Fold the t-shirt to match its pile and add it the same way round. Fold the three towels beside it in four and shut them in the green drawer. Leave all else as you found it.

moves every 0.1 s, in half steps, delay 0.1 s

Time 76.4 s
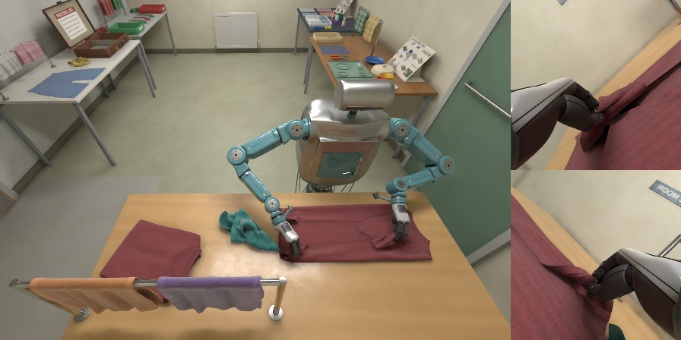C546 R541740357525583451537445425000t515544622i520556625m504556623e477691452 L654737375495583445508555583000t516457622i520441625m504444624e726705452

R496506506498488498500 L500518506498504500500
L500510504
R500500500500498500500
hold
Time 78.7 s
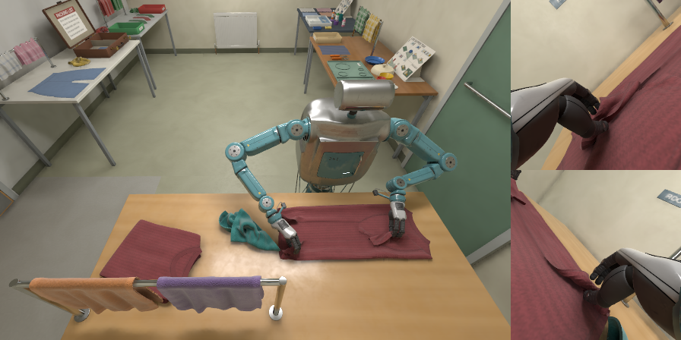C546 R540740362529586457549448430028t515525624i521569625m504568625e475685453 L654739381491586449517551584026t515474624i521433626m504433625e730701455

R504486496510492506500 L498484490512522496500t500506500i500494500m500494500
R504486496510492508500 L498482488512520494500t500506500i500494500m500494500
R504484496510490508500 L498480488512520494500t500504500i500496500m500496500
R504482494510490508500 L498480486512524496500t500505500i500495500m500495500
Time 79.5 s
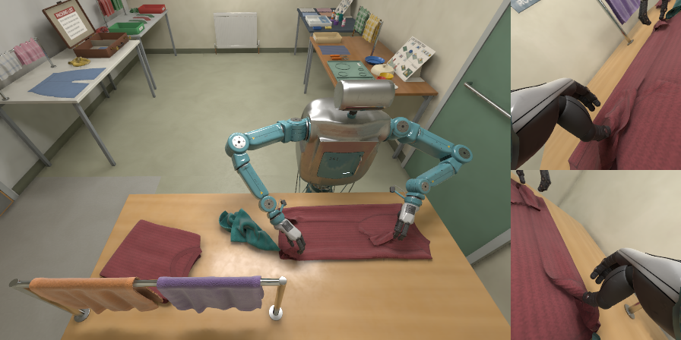C546 R541734360524593473563464431030t515525624i521570625m504569625e478662439 L653732376485594469547535581046t515483624i521423626m504422625e733688450

hold
hold
Re500506502
hold
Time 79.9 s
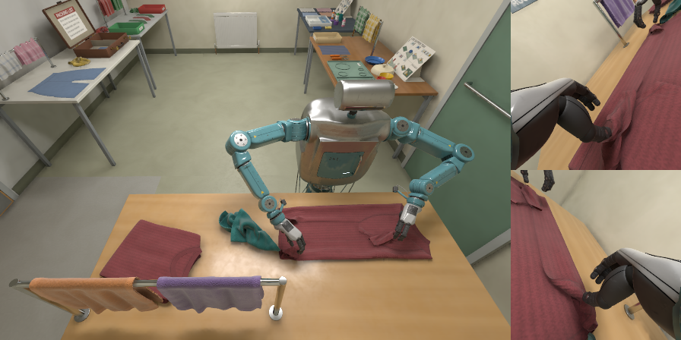C546 R541733360522594475564466431030t515525624i521570625m504569625e480657437 L653731375484594470549534580049t515485624i521421626m504421625e733686448

Re498506504
Re498508504
hold
Re498506504
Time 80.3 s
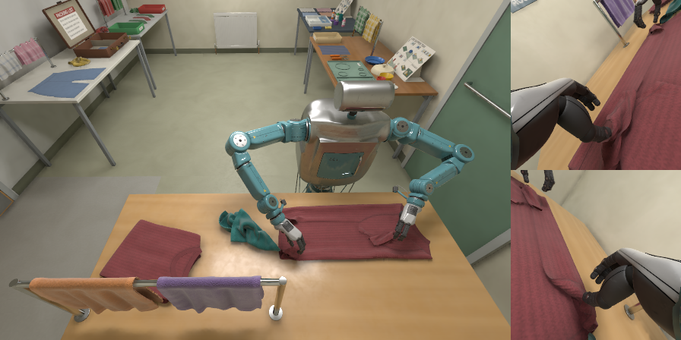C546 R541733360522594475564466431030t515525624i521570625m504569625e479659438 L653731375484594470549534581049t515485624i521421626m504421625e734686448

Re496516506
hold
Re496516506
Re494522510
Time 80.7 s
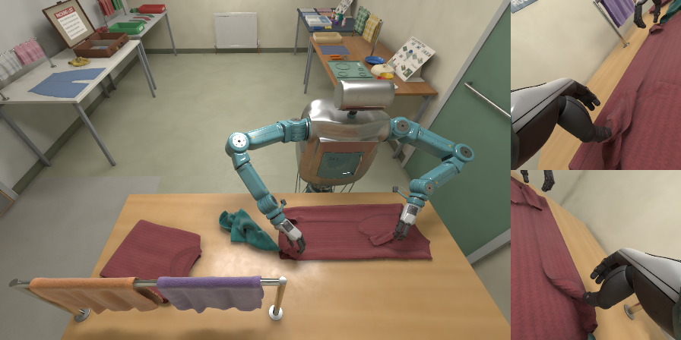C546 R541733360522594475564466431030t515525624i521570625m504569625e479660439 L653731375484594470549534580049t515485624i521421626m504421625e733686448

Re494526510
R500496496502498502500 L498496494504508498500t501502500i500498500m500498500
R504492494508492506500t500501500m500499500e502510494 L496492486510518494500t501501500i500499500m500499500
R506490492510492508500i500499500e506502488 L494490482512524494500t500503500i500497500m500497500
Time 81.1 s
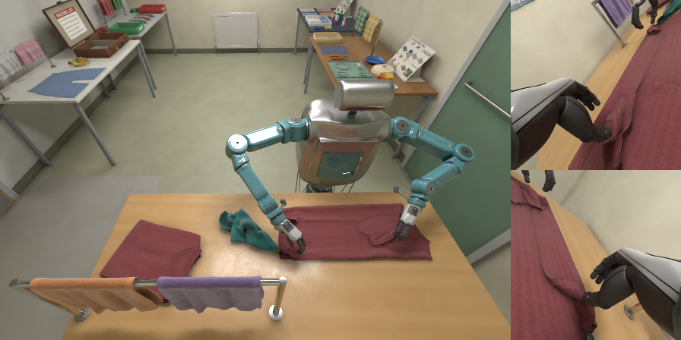C546 R541732359521595477565468431030t515525624i521570625m504569625e478665440 L652731374484595473553531579050t515486624i521421626m504420625e733685448

R506494492510494508500t500502500i500500501 L494494482510526494500t500501500i500499500m500499500
R506496492508496508500i501500500 L494496482506526492500t500503500i500497500m500497500
R506500492506498506500t500506499i500497499m500498499 L496500484506526492500t500501500i500499500m500499500
R506502492506500506500t500502500i500496500m500497500 L496500484506526492500t500503500i500498500m500498500
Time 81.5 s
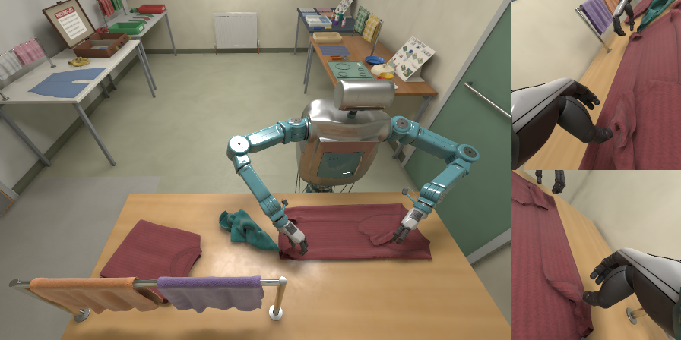C546 R542731358516597484570477432027t515526624i521569625m504568625e479664437 L651730371485597483568523569054t515488624i521418626m504418625e731681442

R504500494506500506500t500504499i500496499m500498499 L494500484504528492500t500501500
R504498494506500506500t500498500i500501500m500500501 L492500484504528492500t500503500i500498500m500498500
R506500492506500506500t500502500i500497500m500497500 L494500484504526492500t500501500i500499500m500499500
R508500492506500508500i500499500m500499500 L494502482504526492500t500502500i500498500m500498500e478494468
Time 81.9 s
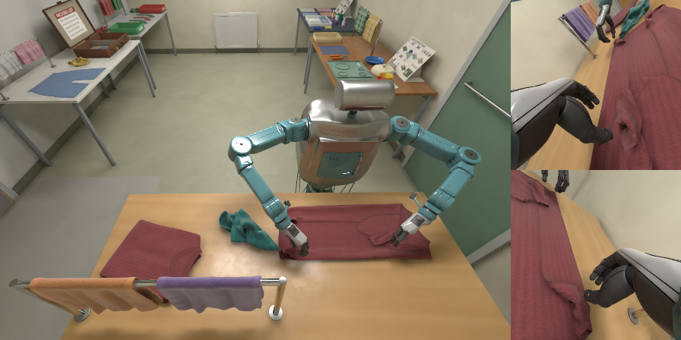C546 R543731357512599488570483431022t515529624i521566625m504566625e482662433 L650730368488599489582516555058t515490624i521417626m504417625e728680435

R506500492506500508500t500498501i500501501m500499500 L494502482504528492500t500501500i500499500m500499500
R506502492506500506500t500503500i500497500m500496500 L492504482504528492500t500502500i500498500m500498500
R506502492506500506500t500504500 L492504482504526492500t500501500i500499500m500499500
R506502492508500506500i500495500m500495500 L492504482504526490500t500502500i500498500m500498500
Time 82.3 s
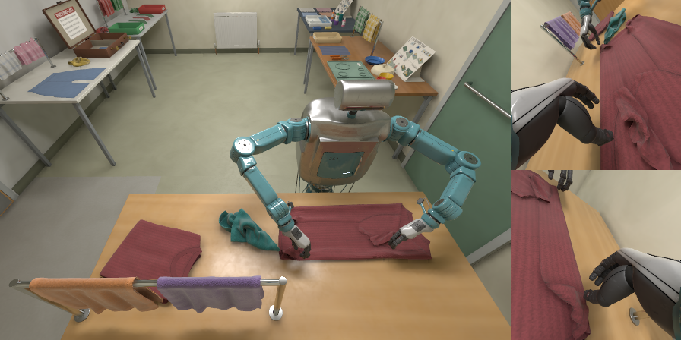C546 R544732355507599493571490430019t515530624i521564625m504563625e485660429 L649730364492600494592510537061t515491624i521415626m504415625e723680428

R506502490508500506500t500501500i500499500m500499500 L492506482504526490500t500501500m500499500
R506504492506500506500t500505498i500496499m500498499 L492508482504526492500t500502500m500498500
R508504492504500506500t500502500i500497500m500497500 L492508484502524494500
R506502494504500504500t500501500i500499500m500499500 L494506488502518494500i500499500
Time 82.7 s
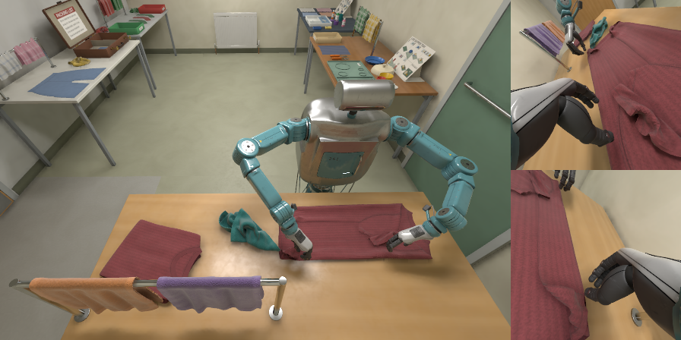C546 R545733354502600498571497430010t515535623i521560625m504560625e488658425 L648732360497600499598503519064t515493624i521414626m504413625e715680421

R504502496504500502500t500496501 L496504490502514496500
R500502498502500502500t500499500i500499500 L498502494502508498500
Rt500506499i500496499m500498500
Rt500502500i500498500m500498500
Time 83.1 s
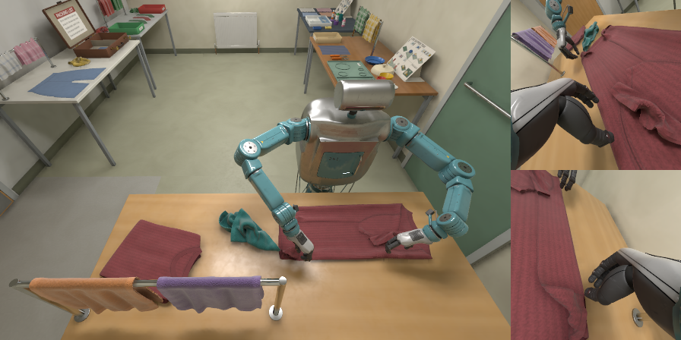C546 R546733353500600500572500430010t515534624i521559625m504559625e490658423 L647733358499600500599500510066t515493624i522413626m504413625e710681417

R502500500t500504499i500498499
Rt500498501i500501501 L500502500
R500504500t500501500i500499500 L500506500
R500508500500498500500t500506498i500496499m500498499 L498512500500502498500
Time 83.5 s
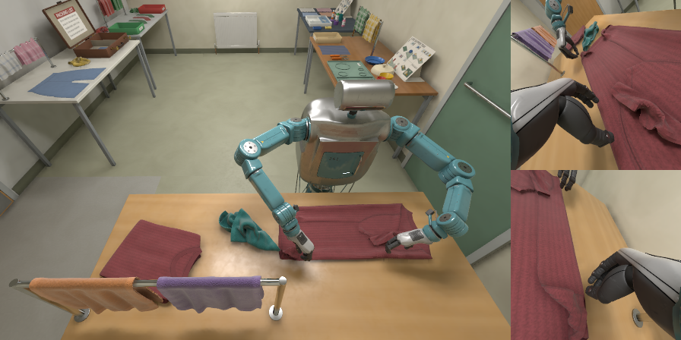C546 R546733353500600500572500430005t515537624i521557625m504557625e490658423 L647733358500600500599500510066t515493624i522413626m504413625e710681417

R498512500500494500500t500499500i500501500m500501500 L498518500500504498500
R498516500500494500500t500498501i500501501 L498522502500504500500
R498520500500494500500m500501501 L498524506500504500500
R498522500500492500500 L498524508498504500500
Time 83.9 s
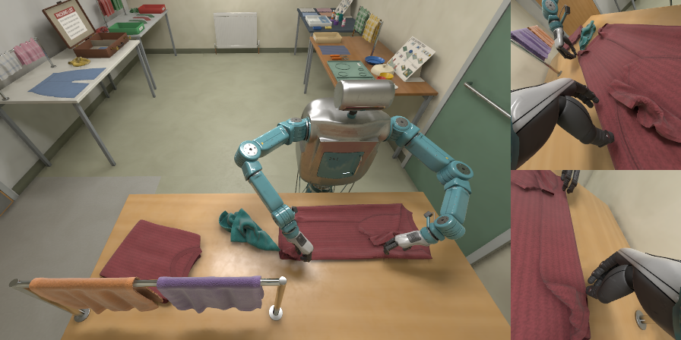C546 R546736353500600500574500433005t515537624i521557625m504558625e490660423 L647737359500600500600500508066t515493624i522413626m504413625e709683416

R494524504500492500500 L498526510498504500500
R492524506500494500500 L498524514500504500500e504504504
R490520508 L500518518
R488514512 L500512522
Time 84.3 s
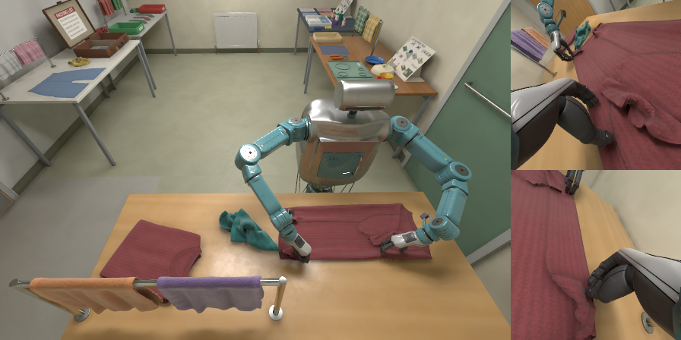C546 R544741354500600500577500437006t515536624i521557626m504557626e490664423 L646742362500600500600500505066t515493624i522413626m504413625e710685417

R488508512 L500508526
R490506510 L500502526
R490504510 L502500526
R490502510 L502502528
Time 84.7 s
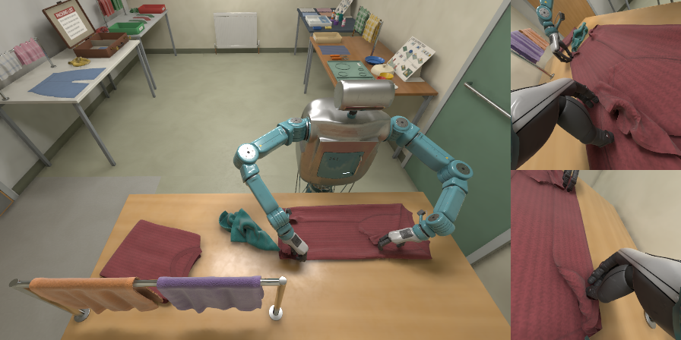C546 R542743356500600500577500437006t515536624i521557626m504557626e488665425 L646743367500600500600500505066t515493624i522413626m504413625e714685421

R490502510 L502502528
R490502510 L500500530
R490502510 L500500530
R490502510 L500500530
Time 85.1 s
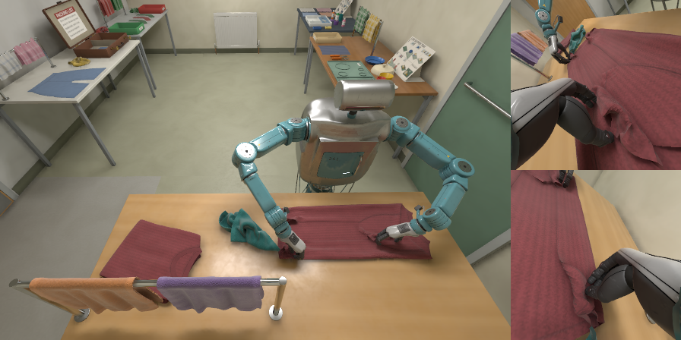C546 R540743358500600500577500437006t515536624i521557626m504557626e486665427 L646743374500600499600500505066t515493624i521413626m504413625e718685424

R492502510t499500500 L502500530
R492500510 L502502530
R490500510 L502502528
R490502510 L500500530
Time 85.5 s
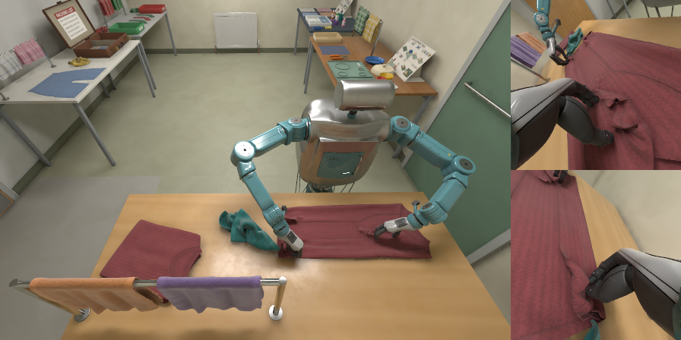C546 R538743360500600500577500436005t515537624i521557626m504557626e485665429 L646744379500600499600500505066t515493624i521413626m504413625e720685427

R492502510 L500500530e514490512
R490500512 L502502530
R488500512 L502500530
R490502512t501499501 L500500532
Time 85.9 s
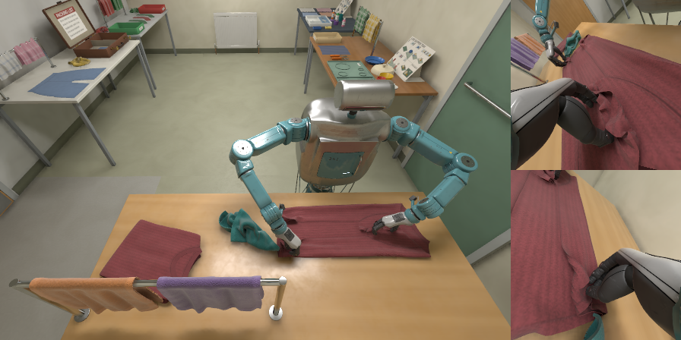C546 R536743363500600500577500436005t515537624i521557626m504557626e483665431 L647744386500600499600500505066t515493624i521413626m504413625e723683430

R490502510 L500500530
R490500510 L502500530
R490500512t500498500i500500499 L502500532t501501500
R490502512 L502502532
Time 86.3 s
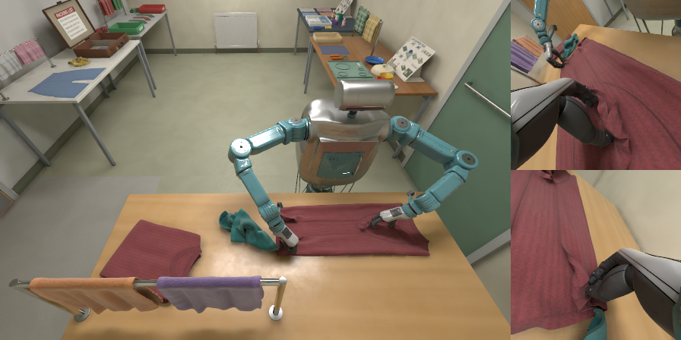C546 R534744365500600500577500437005t515537625i521557626m504557626e481665434 L647743392500600500600500505066t515493624i521413626m504413625e726683433

R490502512 L500502530
R490502512 L500500528
R492500512 L502500528
R492500512 L502500528
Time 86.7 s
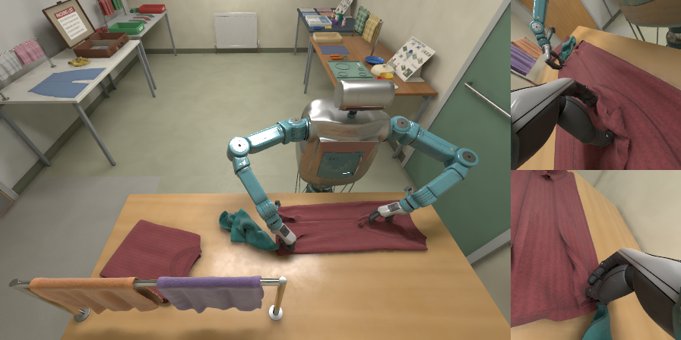C546 R531744368500600500577500436006t515536624i521557625m504557626e479665437 L647743400500600500600500505066t515494624i521413626m504413625e729682438

R494500512 L500500526
R494500512 L502502526
R494500512 L502500524
R496496512 L502498522
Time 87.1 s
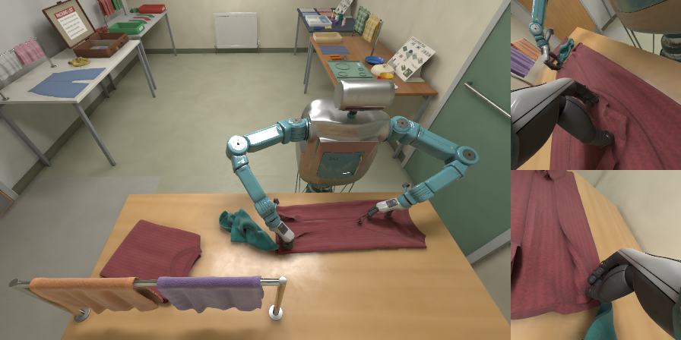C546 R530744370500600500577500436007t515536624i521557625m504557626e478665439 L647744405500600500600500505066t515494624i521413626m504413625e730682440

R498490510 L502492520
R498480510 L502486520
R496474510t500501500 L500480518
R498472510 L500478514
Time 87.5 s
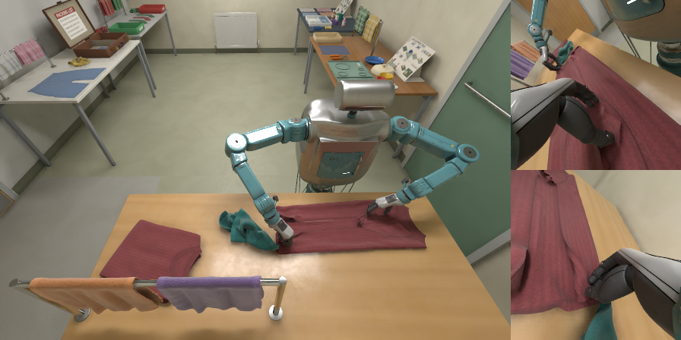C546 R530741372500600500577500436007t515535625i521557625m504557626e477665442 L647741409500600500600500505066t515494624i521413626m504413625e732681443

R498476506 L500480510
R500482506 L502486508
R500488502 L502492504
hold
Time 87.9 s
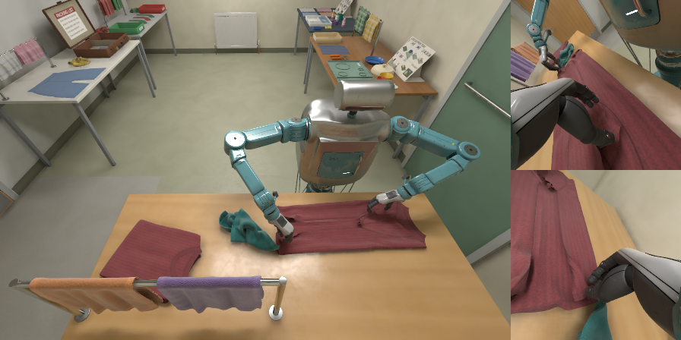C546 R529736374500600500577500436006t515536625i521557625m504557626e475664445 L647738411500600500600500505066t515494624i521413626m504413625e733679444

R500500500
hold
hold
B498505500
B495515500
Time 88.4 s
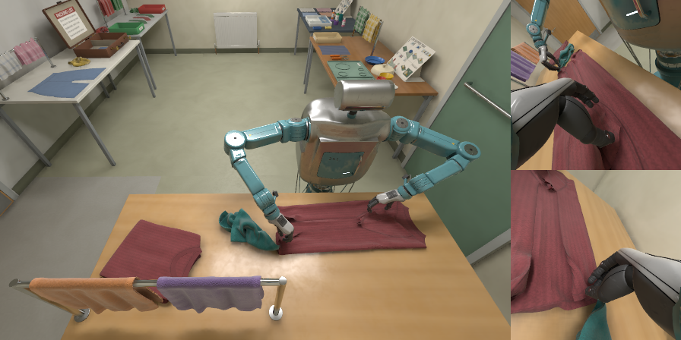C546 R529736374500600500577500437006t515536624i521557625m504557626e475664446 L648737411500600500600500505066t515494624i521413626m504413625e733679444

L502500502 B491529499
L504500502500500500500 B488541499
B485550498
B484555498
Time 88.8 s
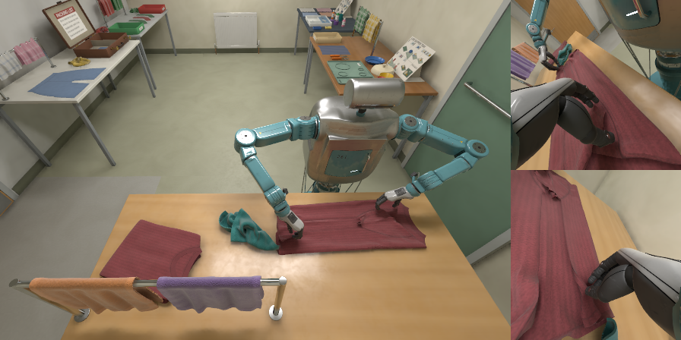C546 R546736380500600500577500436006t515536624i521557625m504557626e492664452 L664737417501600500600499504066t515494624i521413626m504413625e750679449

B483556498
B484554499
B486548499
B489538499
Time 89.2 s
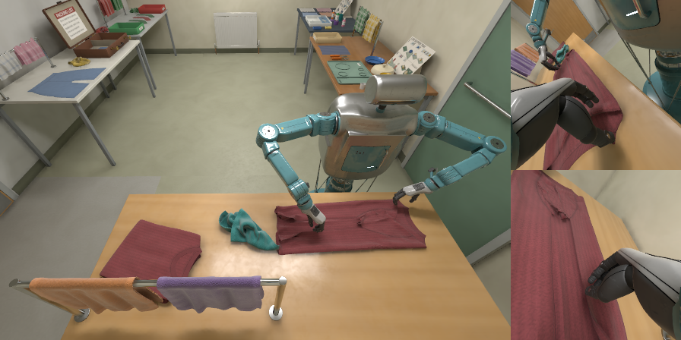C546 R567736387500600500577500436006t515536624i521557625m504557626e511664458 L686737423500600500600500504066t515494624i521413626m504413625e769679455

B492526499
B496513499
hold
hold
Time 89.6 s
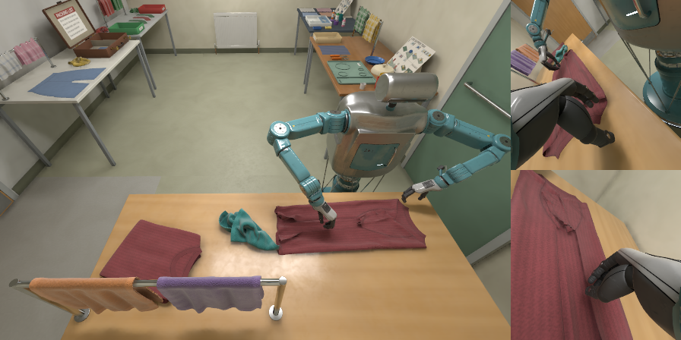C546 R577736390500600500577500436006t515536624i521557625m504557626e524664462 L696737426500600500600500504066t515494624i521413626m504413625e781679458

hold
hold
hold
hold
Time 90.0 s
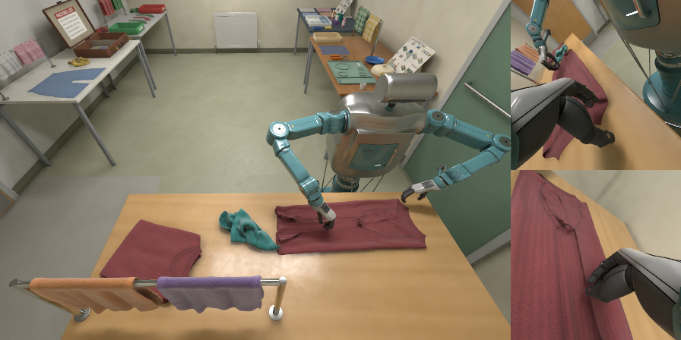C546 R576736390500600500577500436006t515536624i521557625m504557626e523664462 L695737426501600500600499504066t515494624i521413626m504413625e781679458

R502500500t500499500i500501501m500501500
R514496498500498500500 L498498500
R528490494500494500500t500497500i500503500m500503500 L494496500
R544486490500490500500t500497500m500503500 L492494498
R556484490500488500500t500498500m500502500 L490492498
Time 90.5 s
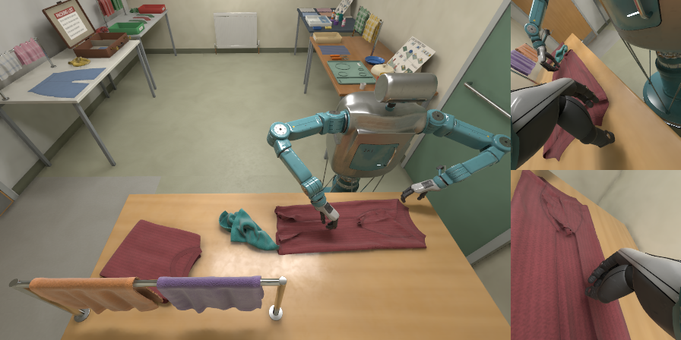C546 R581734389500600500578500438009t515535624i521559625m504559626e524663460 L694737426501600500600499504066t515494624i521413626m504413625e781679457

R564482488500486500500t500495500i500504500m500504500 L488492498
R570482486500484500500t500498500i500502500m500502500 L486492500
R572484486500484500500t500494500i500506500m500506500 L486494498
R574486486500484500500t500498500i500502500m500502500 L486494498i500499500
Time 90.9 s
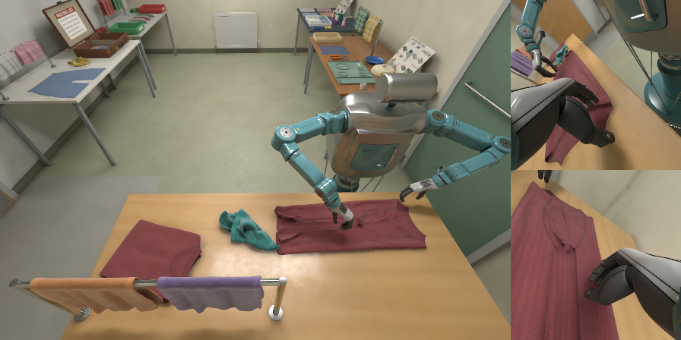C546 R595731386500600500585500447016t515531624i521562625m504563626e529661451 L692735426501600500600499504066t515494624i521413626m504413625e780680455

R574488486500484500500t500493500i500507500m500507500e540486448 L486494498
R572488486500484498500t500498500i500502500m500502500e542488450 L488496498500498502500
R572490486498484498500t500493500i500507500m500507500 L488498498
R572494484498484500500t500498500i500501500m500501500 L486498498t500501500m500499500
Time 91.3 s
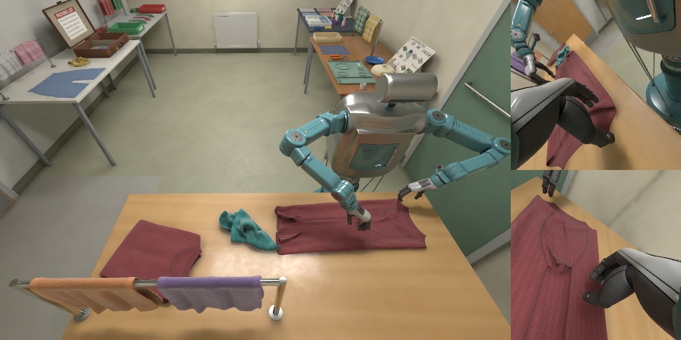C546 R611728383500600500591500458027t515526625i521568625m504568626e537658440 L689734425500600500600500505067t515494624i521412626m504413625e778680453

R572494484500484500500t500493500i500506500m500506500 L486496498
R572496486500484500500t500498500i500501500m500501500 L486498498
R574498486500486500500t500493500i500507500m500507500 L486500498
R576500484500486500500t500499500i500502500m500502500 L486500498
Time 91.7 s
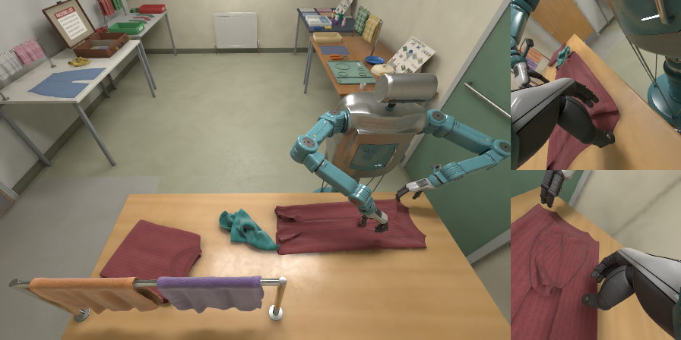C546 R626727380500600500595500469036t515521625i521572625m504572626e548659430 L686734425500600500600500505068t515495624i521412626m504412625e776681450

R578502484500484498500t500494500i500507500m500507500 L488502498
R578504484498484498500t500498500i500501500m500501500 L486502498
R580506482498486500500t500493500i500506500m500506500 L484502498
R582508482500486500500t501498500i500501500m500501500 L486504496
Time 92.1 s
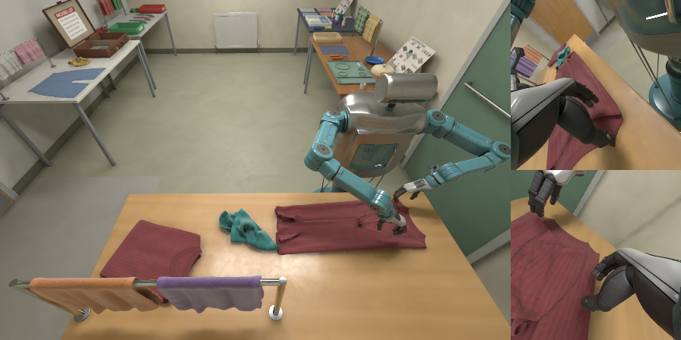C546 R643728377500600500598500480046t515517625i521578625m504578626e562661421 L683734424500600500600500505068t515495624i521412626m504412625e774682447

R580510484500486500500t501493500i500506500m500506500 L486506496
R576510484498486500500t500499500i500501500m500501500 L486506498
R572512484498484500500t500494500i500506500m500506500 L486506498
R568516484498484500500t500498500i500502500m500502500 L488508498
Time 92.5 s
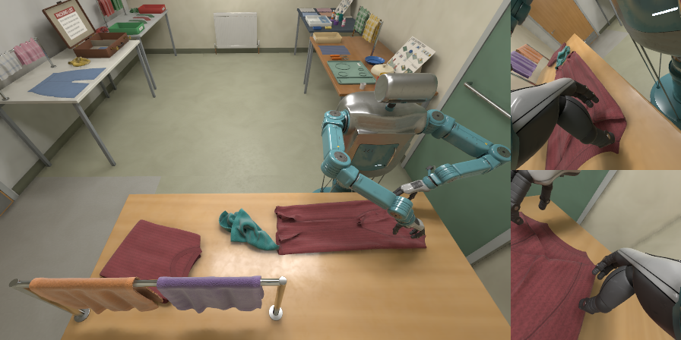C546 R661730373500600500600500491055t515512625i521582625m504582626e579666415 L679735424500600500600500505068t515495624i521412626m504412625e772683445

R560518486500486498500t500494500i500506500m500506500 L490510498
R550522490500488500500 L490512498
R540534492498490500500 L492520498
R532544494498494500500 L494528498
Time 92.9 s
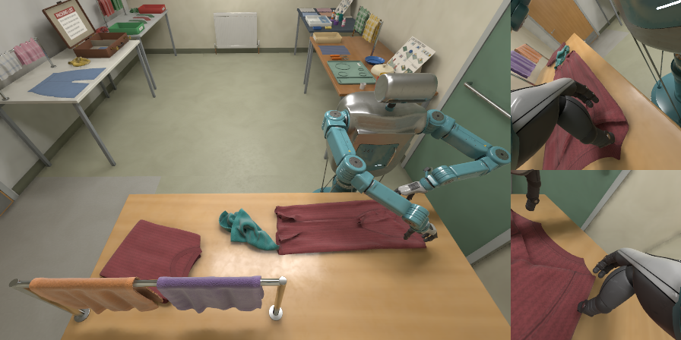C546 R674735370500600500600500502067t515506625i521588625m504588626e599674415 L677738423500600500600500505068t515495624i521412626m504412625e770686443

R522544496500496500500 L496528498
R514536498 L498522500
R506522498e516524506 L498514500
R502508498e504514504
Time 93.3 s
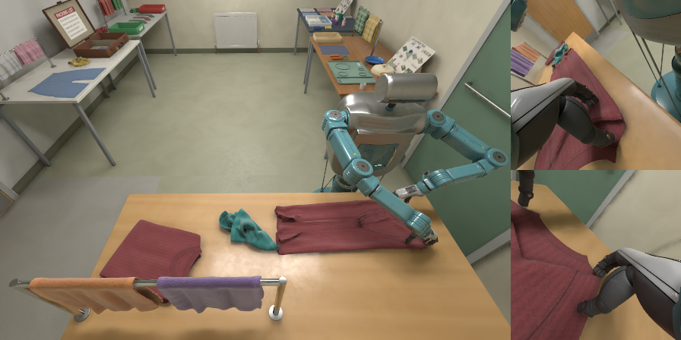C546 R677743370500600500600500504067t515506625i521588625m504588626e606679416 L677743423500600500600500505068t515495624i521412626m504412625e769688443

L500500500
hold
hold
L500500500
R500502500 L500504500
